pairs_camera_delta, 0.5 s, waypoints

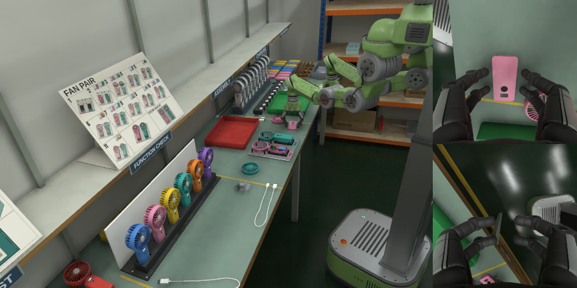R 686 -254 1899, 19 81 56, 60 36 -71, 28, tips 18 -22 130, 18 22 130, -18 22 131, -18 -21 130. L 441 -116 1843, 10 85 51, -95 -7 30, 55, tips 18 35 146, 18 -36 146, -18 -35 146, -18 36 146. Base. Camera 913, -10 -85 -51

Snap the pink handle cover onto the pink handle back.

R: position x=+0 y=+0 z=+0 grip=-1 thumb thumb_x=+0 thumb_y=+0 thumb_z=+0 index index_x=+0 index_y=+0 index_z=+0 middle middle_x=+0 middle_y=+0 middle_z=+0 ring ring_x=+0 ring_y=+0 ring_z=+0 | L: position x=+0 y=+3 z=+2 rotation rx=+0.2 ry=+0.0 rz=+0.1 grip=-16 thumb thumb_x=+0 thumb_y=-10 thumb_z=+0 index index_x=+0 index_y=+10 index_z=+0 middle middle_x=+0 middle_y=+10 middle_z=+0 ring ring_x=+0 ring_y=-10 ring_z=+0 | base forward=+0 left=+0 turn_left=+0.0
